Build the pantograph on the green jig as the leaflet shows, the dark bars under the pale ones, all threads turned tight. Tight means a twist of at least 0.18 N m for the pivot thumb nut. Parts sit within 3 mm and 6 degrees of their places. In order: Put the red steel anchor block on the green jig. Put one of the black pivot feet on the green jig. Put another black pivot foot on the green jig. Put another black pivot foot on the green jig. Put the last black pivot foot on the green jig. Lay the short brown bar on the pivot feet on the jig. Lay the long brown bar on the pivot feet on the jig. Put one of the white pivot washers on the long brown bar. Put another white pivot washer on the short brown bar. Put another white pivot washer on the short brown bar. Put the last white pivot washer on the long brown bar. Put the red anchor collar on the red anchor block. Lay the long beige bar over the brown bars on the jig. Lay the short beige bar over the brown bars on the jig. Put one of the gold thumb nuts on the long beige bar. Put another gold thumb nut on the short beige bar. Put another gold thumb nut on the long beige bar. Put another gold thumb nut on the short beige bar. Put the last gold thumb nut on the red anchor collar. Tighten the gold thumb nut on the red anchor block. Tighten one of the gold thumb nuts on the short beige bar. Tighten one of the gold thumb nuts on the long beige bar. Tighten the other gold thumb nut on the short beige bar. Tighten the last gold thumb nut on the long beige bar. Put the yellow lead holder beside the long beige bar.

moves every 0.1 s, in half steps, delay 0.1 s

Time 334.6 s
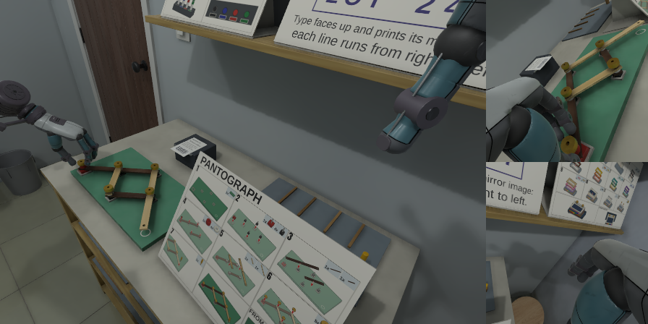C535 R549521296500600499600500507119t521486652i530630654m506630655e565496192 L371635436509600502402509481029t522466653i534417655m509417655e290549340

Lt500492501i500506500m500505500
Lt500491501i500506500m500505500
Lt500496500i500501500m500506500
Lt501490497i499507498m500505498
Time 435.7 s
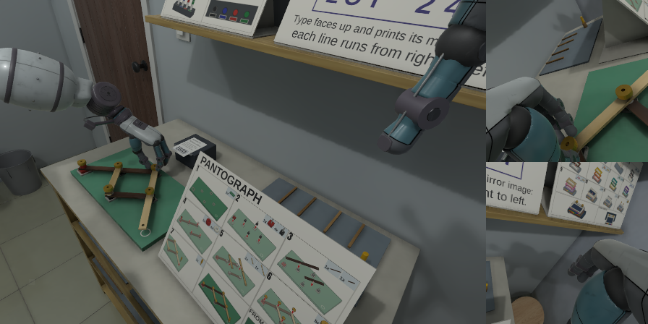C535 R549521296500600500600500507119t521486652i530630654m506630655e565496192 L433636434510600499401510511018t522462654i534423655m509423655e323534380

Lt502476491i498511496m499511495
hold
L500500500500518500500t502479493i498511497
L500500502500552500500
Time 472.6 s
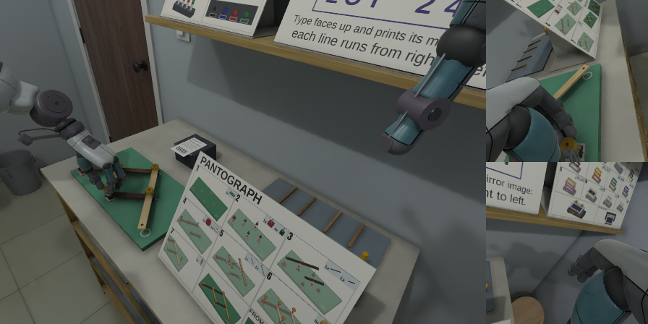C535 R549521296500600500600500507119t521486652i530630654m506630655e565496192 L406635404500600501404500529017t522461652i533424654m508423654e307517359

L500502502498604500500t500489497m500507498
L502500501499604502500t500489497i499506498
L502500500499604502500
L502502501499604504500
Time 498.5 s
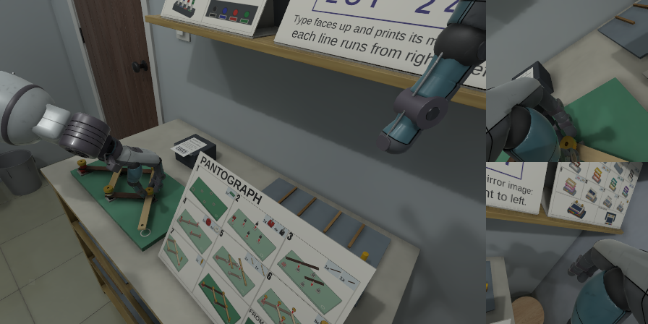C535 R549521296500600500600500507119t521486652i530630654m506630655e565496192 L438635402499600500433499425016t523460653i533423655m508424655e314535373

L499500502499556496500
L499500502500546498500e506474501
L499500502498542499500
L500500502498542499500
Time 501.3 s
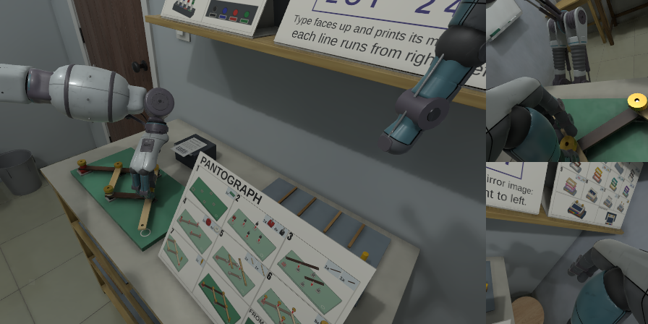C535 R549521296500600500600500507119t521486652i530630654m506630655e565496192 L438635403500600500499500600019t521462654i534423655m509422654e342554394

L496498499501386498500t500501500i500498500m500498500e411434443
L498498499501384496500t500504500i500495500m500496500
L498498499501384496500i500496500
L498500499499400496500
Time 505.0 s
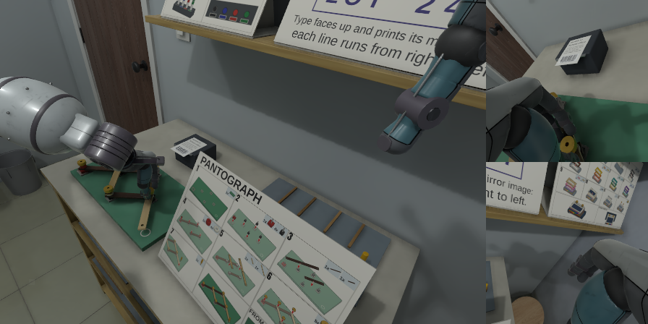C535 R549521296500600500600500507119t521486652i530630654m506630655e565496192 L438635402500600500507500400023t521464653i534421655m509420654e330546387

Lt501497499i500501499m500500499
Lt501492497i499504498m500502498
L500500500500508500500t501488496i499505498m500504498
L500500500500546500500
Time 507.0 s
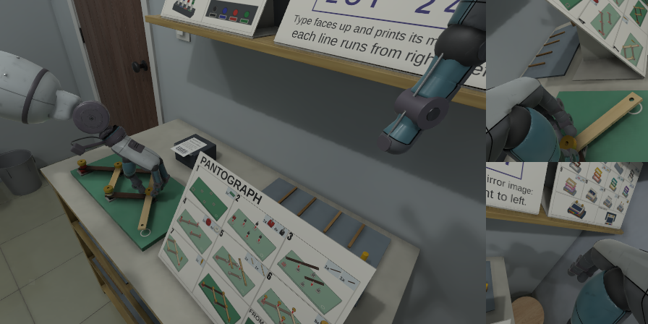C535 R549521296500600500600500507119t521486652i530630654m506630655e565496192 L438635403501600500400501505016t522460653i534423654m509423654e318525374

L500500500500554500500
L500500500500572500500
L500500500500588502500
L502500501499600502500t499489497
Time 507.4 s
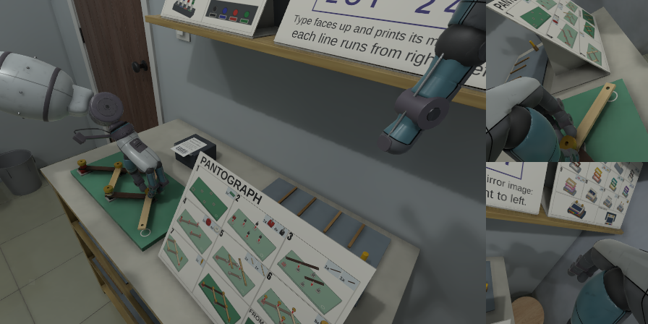C535 R549521296500600500600500507119t521486652i530630654m506630655e565496192 L438635403502600501412501547016t522460653i534423654m509423654e320534378

L502500501499606502500
L502500501499608502500
L502500500501608504500
L502500500501608504500
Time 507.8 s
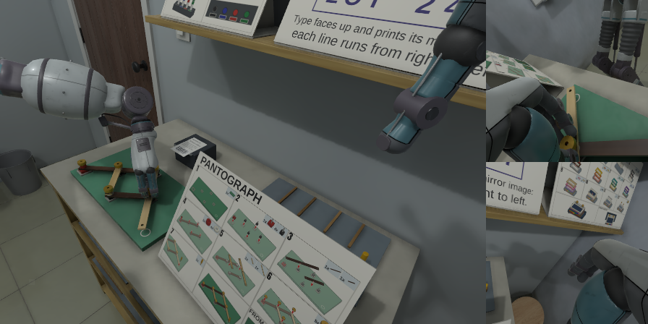C535 R549521296500600499600500507119t521486652i530630654m506630655e565496192 L438635403503600500467501594016t522460653i533424654m509423654e333546389

L502500500501598506500
L502500501501560506500
hold
L498498500503504503500
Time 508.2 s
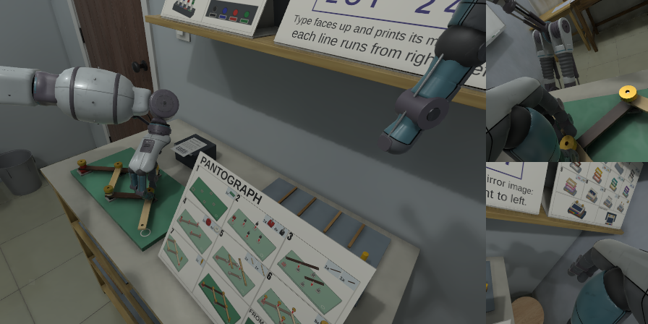C535 R549521296500600499600500507119t521486652i530630654m506630655e565496192 L438636403502600499522501598016t522460653i534424654m509423654e346556396

hold
hold
L500500500
hold
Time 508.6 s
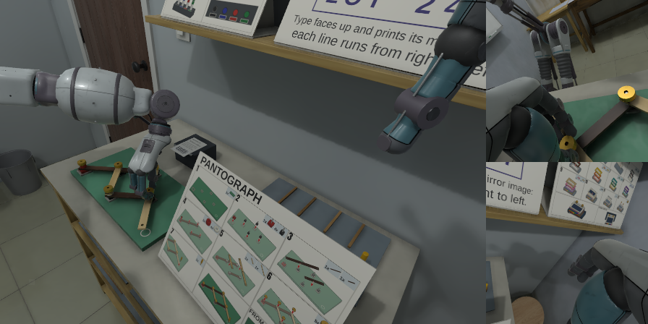C535 R549521296500600500600500507119t521486652i530630654m506630655e565496192 L438636403501600500522500597016t521460653i534424654m509423654e346557396

hold
L498498500
hold
hold
L500498500500498500500t499489497m500504499
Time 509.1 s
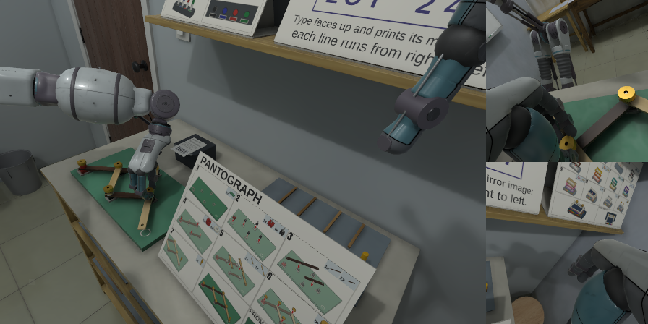C535 R549521296500600499600500507119t521486652i530630654m506630655e565496192 L438636403501600500522500597016t521460653i533424654m509423654e346557396

L500498498500486500500t499495498i500503499m500502499
L498498499500470500500t500501500i500499500m500500499
L498498500500444500500m500499500
L498498500500422498500t501500500
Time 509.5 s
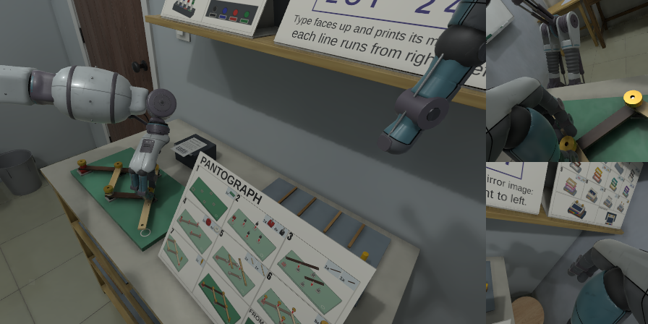C535 R549521296500600499600500507119t521486652i530630654m506630655e565496192 L438635403500600500508500600019t521462653i534423654m509422653e344556395

L498498499500410498500t501500500i500499500m500499500
L496498499500406498500t501501500i500498500m500499500e431444458
L498498499500406498500t500503500i500497500m500498500
L498498500499406496500i500498500
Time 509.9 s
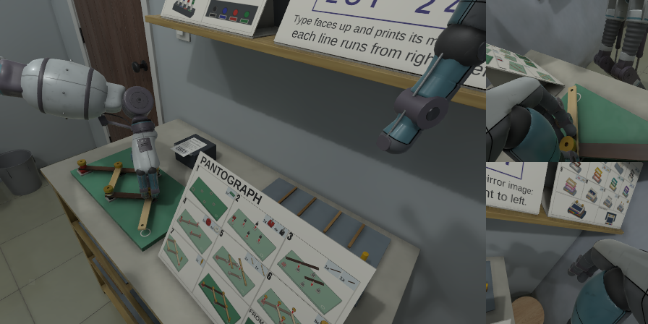C535 R549521296500600500600500507119t521486652i530630654m506630655e565496192 L438635403499600500447499585022t521463653i534421654m509420654e333546389

L498500499499408496500
L498500499501408498500i500499500m500499500
L498500499501418498500t500501500
L498498499501428498500i500499500e472452466
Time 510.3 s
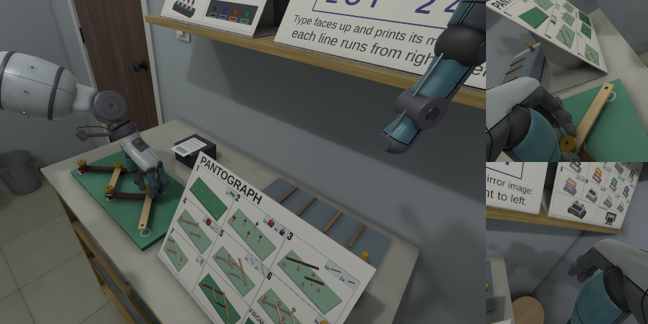C535 R549521296500600499600500507119t521486652i530630654m506630655e565496192 L437635403499600500407499536026t521465653i534419654m509419654e322534380

L500498498501440496500
L501498498501464496500
Lm500499500
hold
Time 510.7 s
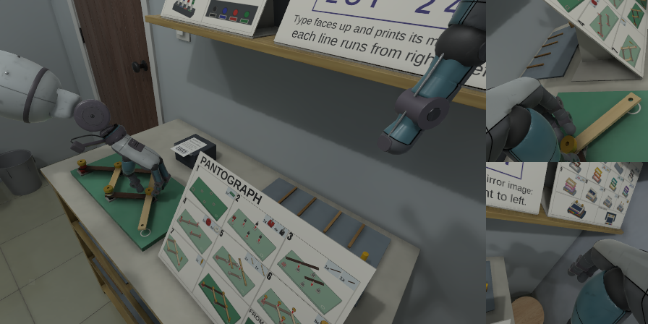C535 R549521296500600500600500507119t521486652i530630654m506630655e565496192 L437635403500600499400500502027t521466653i534418654m509418654e318526375

hold
Lt500499500i500501500m500501500
Lt500496500i500504500m500504500
L500500500
Lt500496500i500504500m500504500
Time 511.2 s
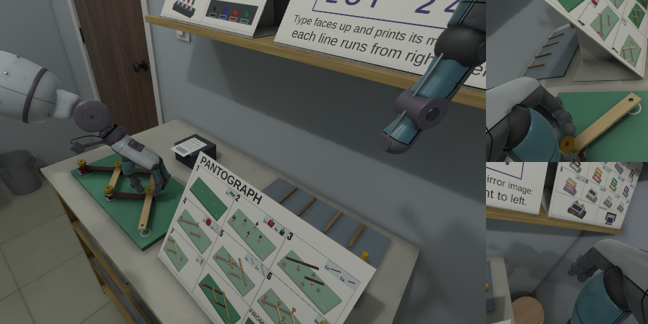C535 R549521296500600500600500507119t521486652i530630654m506630655e565496192 L437635403501600500400501502024t521465653i534420654m509419654e318526374

Lt500497500i500503500m500499500
Lt501499500i499500500m500501500
Lt501494498i499502499m500503499
Lt501490497i499504498m500505498
L500502500500504500500t501493498i500504499m500504499
L500502502500526502500t501493498i500504499m500504499
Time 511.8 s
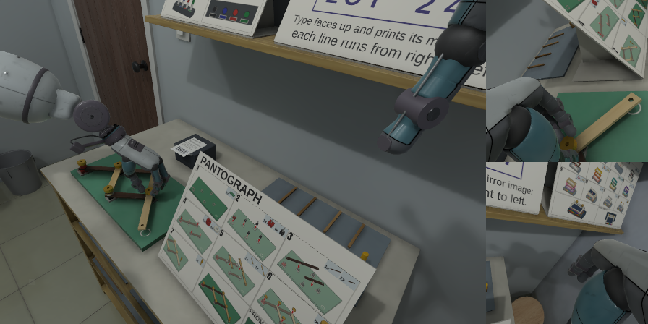C535 R549521296500600500600500507119t521486652i530630654m506630655e565496192 L437635403501600500400501502018t521460652i533423654m509421654e318526374

L500500502500550502500t501492498
L500500502500566500500t500492498i499505499m499505499
L500502502498580500500t499490497m499505498
L500500502498590500500t500489497i499506498
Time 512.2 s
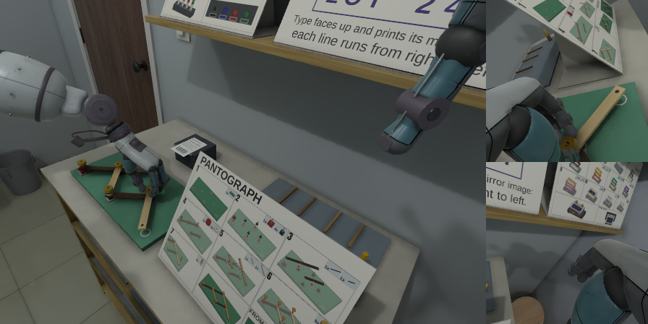C535 R549521296500600500600500507119t521486652i530630654m506630655e565496192 L437635403501600501405500531017t522460652i534423654m509422654e319532377

L502500501498596500500m500505498
L502502501500596502500i499507498
L502502500500596502500t499489497
L502500500499596504500
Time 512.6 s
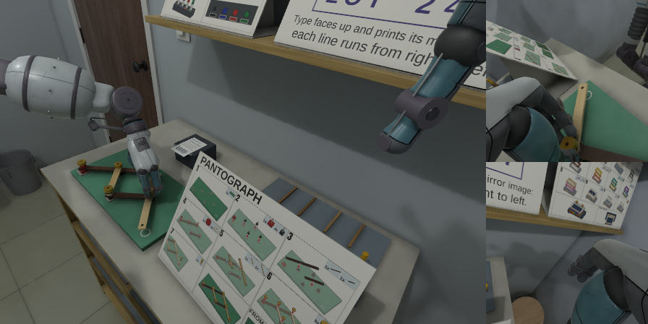C535 R549521296500600499600500507119t521486652i530630654m506630655e565496192 L438635403502600500444501583016t522460652i534423654m509423654e330543387

L502500500499596504500
L502502501501598504500
L502502500503598503500
L502500500503588503500
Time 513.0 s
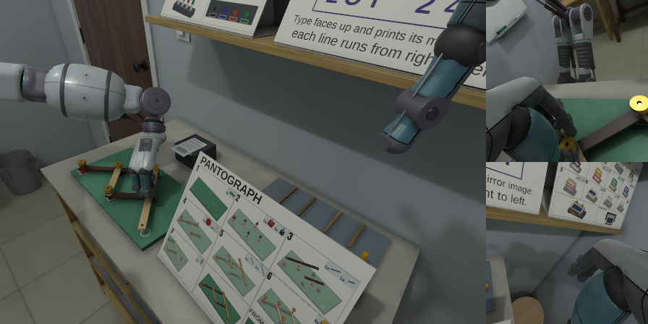C535 R549521296500600499600500507119t521486652i530630654m506630655e565496192 L438635403503600499509501600016t521460652i533424654m509423654e343554395

L502500500501554504500
L500500500501520504500
hold
hold
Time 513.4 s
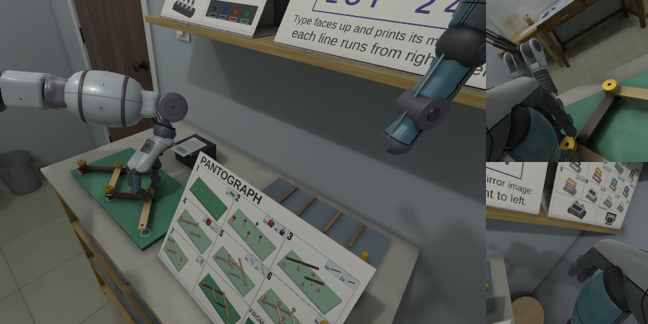C535 R549521296500600499600500507119t521486652i530630654m506630655e565496192 L438635403502600499548500587016t521460652i533424654m509423654e351560398

L500502500500486502500t500492498i499504499m500504499
L500502500500468502500t500498500i500501500m500501500
L498500500500438500500t500501500i500499500m500499500
L498500499500410500500
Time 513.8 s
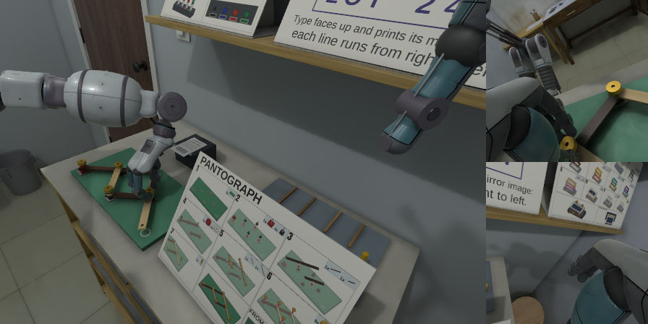C535 R549521296500600500600500507119t521486652i530630654m506630655e565496192 L438635403500600500539500592017t521461653i533424654m509422654e350559397

L496500499500394498500i500499500m500499500
L496500499500392498500t501500500i500499500m500499500
L496498501500392498500t501502500i500497500m500497500e419436451
L498498500501392496500
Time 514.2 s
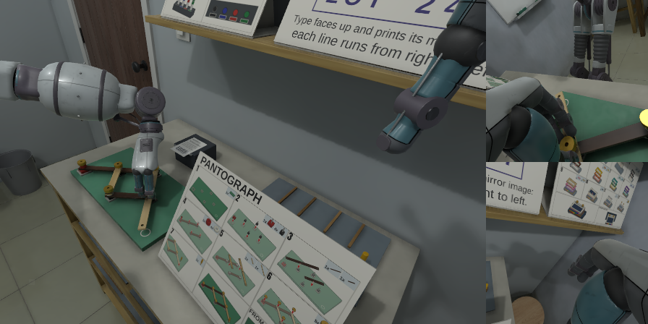C535 R549521296500600500600500507119t521486652i530630654m506630655e565496192 L438635403499600500472500596020t521463653i534422654m509421654e337549391

L498498499501392496500
L498496499501394496500t500501500i500499500e433430442
L498498499501408496500t500501500i500499500
L500498498501424496500t500501500m500499500
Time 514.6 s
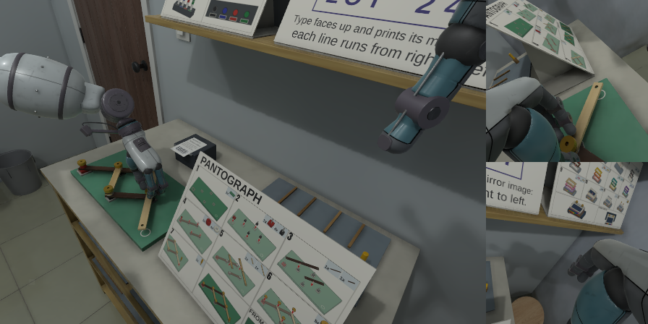C535 R549521296500600499600500507119t521486652i530630654m506630655e565496193 L438635403498600500414499550025t522465653i534419654m509419654e323536381

L497504497501434498500t500501500i500499500
L502500500501452498500
Lt500501500
hold
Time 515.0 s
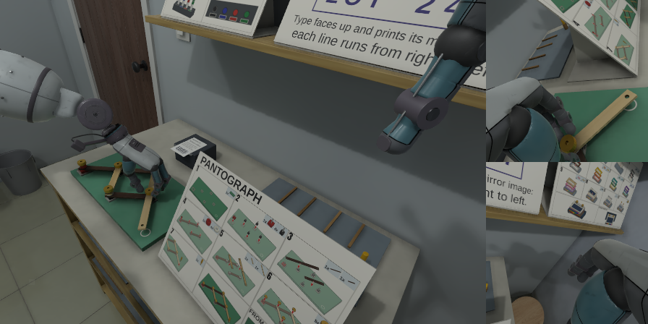C535 R549521296500600499600500507119t521486652i530630654m506630655e565496192 L437635403499600499400499505027t521465653i534418654m509418654e318526375

L500500498501500498500
hold
L500500500
hold
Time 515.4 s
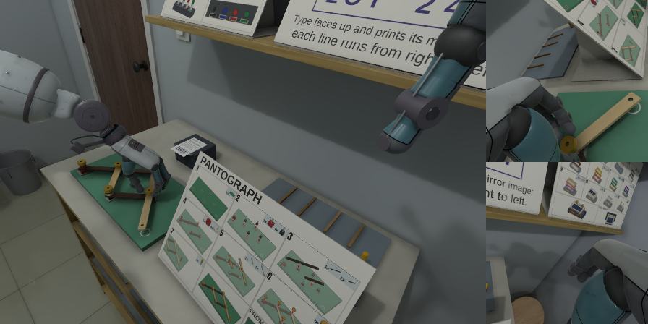C535 R549521296500600499600500507119t521486652i530630654m506630655e565496192 L437635403501600500400501503027t521466653i534418654m509418654e318525375

hold
Lt500499500i500501500m500502500
Lt500496500i500504500m500504500
Lm500504500
Lt500497500i500504500m500504500
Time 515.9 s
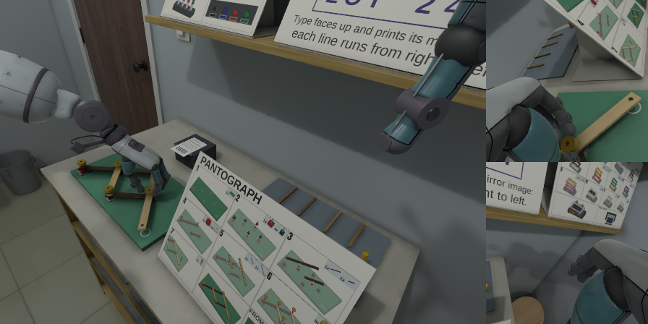C535 R549521296500600500600500507119t521486652i530630654m506630655e565496192 L438635403501600500400501503023t521464653i534420654m509420654e318526375

Lt500497500i500499500m500504500
Lt500500501
Lt500497499i500502499m500501499
Lt501492498i499505499m500503498
L500500500500508500500
L500500500500532500500
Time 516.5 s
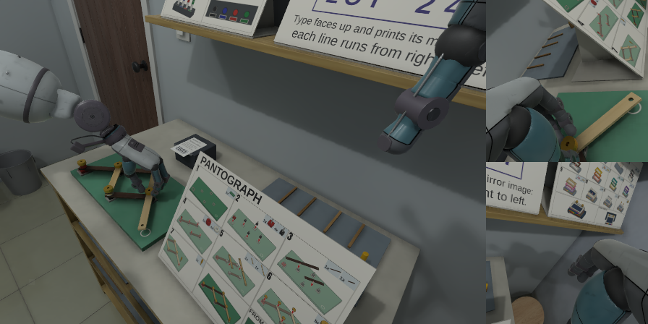C535 R549521296500600500600500507119t521486652i530630654m506630655e565496192 L438635403501600500400501503018t522461653i534422654m509423654e318526375

L500500500500554500500t500493498
L500500502500568500500i500504499
L500502502498580500500t500491498i500505499m500504499
L500500502499592502500t500490497m500505498
